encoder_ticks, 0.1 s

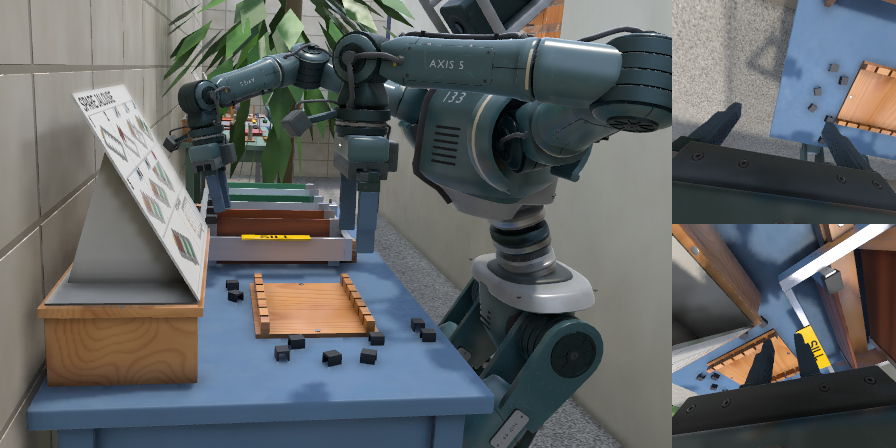R joints 110 24 -120 75 -55 82 58, 507 -140 153, -22 6 -97, -29 -96 1, 28. L joints -13 105 25 122 108 -92 37, 338 362 224, 0 1 -100, 0 -100 -1, 110. Torso joints 362. Base. Camera 496 1151 417, -16 -96 -22, -99 15 5
3296,2317,684,2898,1423,2985,2705,28,1897,3247,2328,3435,3278,1006,2472,110,362,0,0,2048

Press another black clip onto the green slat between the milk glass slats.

3363,2243,648,3042,1344,2832,3047,28,1897,3246,2327,3435,3277,1006,2471,110,362,0,0,2048
